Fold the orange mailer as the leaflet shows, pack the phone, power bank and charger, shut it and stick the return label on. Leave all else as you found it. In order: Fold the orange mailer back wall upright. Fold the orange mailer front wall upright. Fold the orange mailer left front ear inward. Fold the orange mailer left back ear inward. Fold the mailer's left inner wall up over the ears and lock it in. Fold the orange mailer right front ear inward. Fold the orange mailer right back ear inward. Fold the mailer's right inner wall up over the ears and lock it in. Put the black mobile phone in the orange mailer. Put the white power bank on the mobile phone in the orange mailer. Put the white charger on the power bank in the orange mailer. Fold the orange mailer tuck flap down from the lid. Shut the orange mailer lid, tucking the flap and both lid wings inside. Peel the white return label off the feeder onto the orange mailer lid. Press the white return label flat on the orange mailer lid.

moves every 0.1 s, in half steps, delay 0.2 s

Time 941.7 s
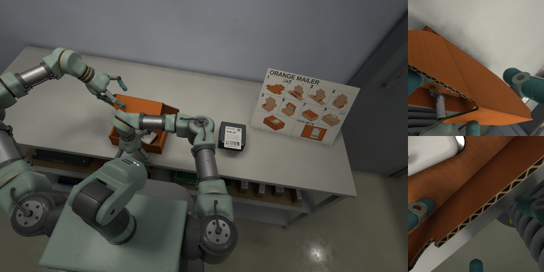C557 R444733371500600494513494401100t500442646i550529647m450529647e513669364 L428689417552585513535466587081t500543647i545478646m457470646e353641354

L494502504494492513500t500504500m505503500
L493502506496494509500t500505500i502498500m503503500
L495502506496496509500m503504500
L495502506497496507500t500505500i504497500m501503500
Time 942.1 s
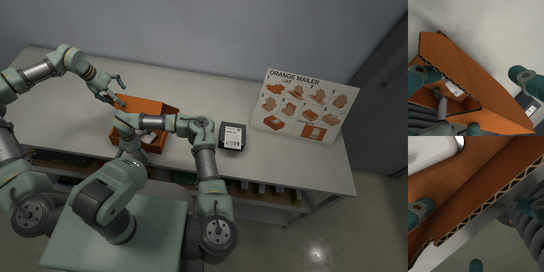C557 R444733371500600494513494401100t500442647i550529647m450529647e513669364 L427689418543589513531471591086t500549647i543476647m454470646e356637355

L496502505495498506500m502503500
L496502505495498506500t500506500i505497500m500502501
L495500506495498506500t500504500
L495500506t500505500i505497500m500500501
